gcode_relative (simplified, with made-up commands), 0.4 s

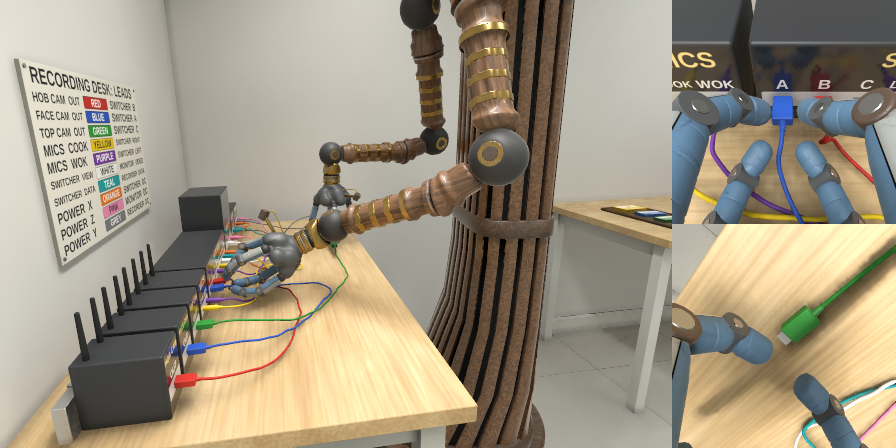R 383 -214 45, 0 0 -100, 99 12 0, 31, tips 0 -25 162, 144 0 159, 0 25 162, -144 0 159. L 617 251 63, 89 15 -42, 41 -65 64, 37, tips 0 29 179, 28 0 179, 0 -28 179, -28 0 179. Base. Camera 335 1179 436, 3 -97 -25, -100 -2 -3

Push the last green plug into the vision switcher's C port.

T1 G91 G1 X-1.6 Y9.1 Z-33.5 A0.3 B-0.2 C-4.9 S30.9
T1 M100 (index) 1.0 0.0 -0.5
T1 M100 (middle) 0.0 0.9 1.0
T1 M100 (ring) -1.4 0.0 -0.6
T2 G91 G1 X-54.0 Y-19.5 Z34.3 A-3.7 B2.9 C-0.9 S37.5
